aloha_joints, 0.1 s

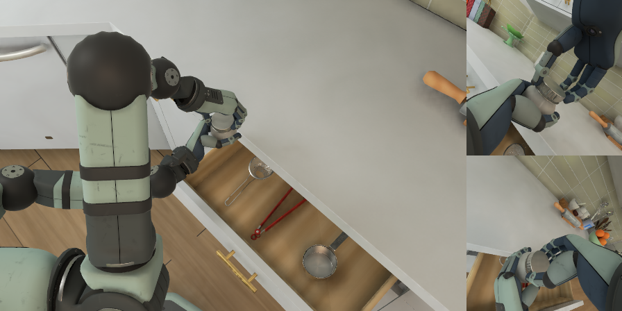R joints 146 6 15 114 54 -19 61, 465 -315 1035, 0 0 -100, 20 -98 0, 41, tips 15 10 105, 18 64 105, 2 64 105, -10 57 101. L joints 59 -18 74 65 -35 37 -31, 467 -338 995, 17 -98 -4, -98 -17 1, 24, tips 15 -20 103, 17 -63 103, 3 -50 103, -10 -58 102. Torso joints 764. Camera -26 -405 1758, 49 8 -87, 3 -100 -8
[1.024, -0.307, 1.291, 1.143, -0.618, 0.648, -0.539, 0.30, 0.015, -0.020, 0.103, 0.017, -0.063, 0.103, 0.003, -0.050, 0.103, -0.010, -0.058, 0.102, 2.546, 0.106, 0.255, 1.985, 0.949, -0.338, 1.063, 0.51, 0.015, 0.010, 0.105, 0.018, 0.064, 0.105, 0.002, 0.064, 0.105, -0.010, 0.057, 0.101, 0.764]

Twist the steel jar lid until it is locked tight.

[1.023, -0.306, 1.291, 1.147, -0.626, 0.658, -0.542, 0.29, 0.014, -0.019, 0.103, 0.017, -0.062, 0.103, 0.003, -0.049, 0.102, -0.010, -0.058, 0.102, 2.543, 0.101, 0.251, 1.981, 0.943, -0.329, 1.038, 0.32, 0.021, 0.044, 0.095, 0.016, 0.044, 0.100, 0.004, 0.054, 0.103, -0.010, 0.056, 0.101, 0.764]
